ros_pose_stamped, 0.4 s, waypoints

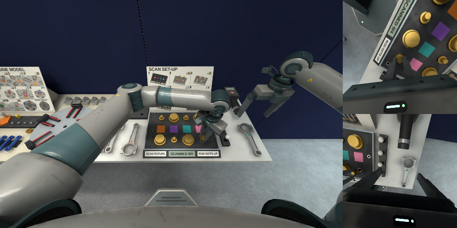R 505 -418 154, 0 0 -100, 0 -100 0, 128. L 435 -178 50, 0 0 -100, 77 64 0, 20. Base. Head 0 50. Camera 132 -3 602, 64 0 -77, 0 -100 0
right_pose: {position: {x: 0.5048, y: -0.4178, z: 0.1538}, orientation: {x: -1.000, y: 0.000, z: 0.001, w: 0.001}}
right_gripper: {position: 0.1280}
left_pose: {position: {x: 0.4353, y: -0.1778, z: 0.0496}, orientation: {x: -0.423, y: -0.906, z: 0.002, w: 0.000}}
left_gripper: {position: 0.0198}
base: {forward: 0.0000, left: 0.0000, turn_left: 0.000}
head: {pan: 0.001, tilt: 0.871}

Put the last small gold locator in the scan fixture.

right_pose: {position: {x: 0.5048, y: -0.4179, z: 0.1538}, orientation: {x: -1.000, y: 0.000, z: 0.001, w: 0.001}}
left_pose: {position: {x: 0.4363, y: -0.1787, z: 0.0370}, orientation: {x: -0.423, y: -0.906, z: 0.002, w: 0.000}}
left_gripper: {position: 0.0000}
base: {forward: 0.0000, left: 0.0001, turn_left: 0.000}
head: {pan: -0.001, tilt: 0.872}
